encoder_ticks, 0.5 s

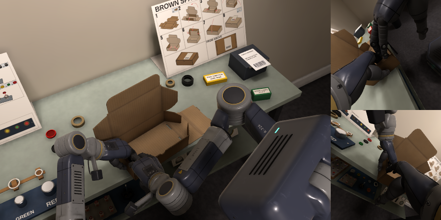R joints -8 89 -101 104 36 -100 111, 424 98 866, 29 1 -96, 96 2 29, 96, tips 15 -12 123, 20 100 126, 4 106 125, -13 106 122, -28 104 102. L joints 35 59 -58 75 87 -90 -62, 512 116 827, 0 -7 -100, 2 100 -7, 3, tips 16 -47 123, 20 -66 125, 4 -64 125, -12 -62 121, -28 -62 109. Torso joints 467. Base. Camera -47 258 1758, 57 -31 -76, -50 -87 -2
1960,3061,894,3227,2454,915,3315,96,15,-12,123,20,100,126,4,106,125,-13,106,122,-28,104,102,2451,2715,1394,2902,3032,1030,1347,3,16,-47,123,20,-66,125,4,-64,125,-12,-62,121,-28,-62,109,467,0,0,2048

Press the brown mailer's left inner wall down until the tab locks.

2095,3140,941,3346,2471,997,3215,96,15,-12,123,21,105,124,4,106,125,-13,107,122,-28,105,102,2452,2715,1394,2904,3031,1030,1349,0,20,-79,105,21,-48,118,4,-53,120,-12,-58,119,-28,-61,109,466,0,0,2048
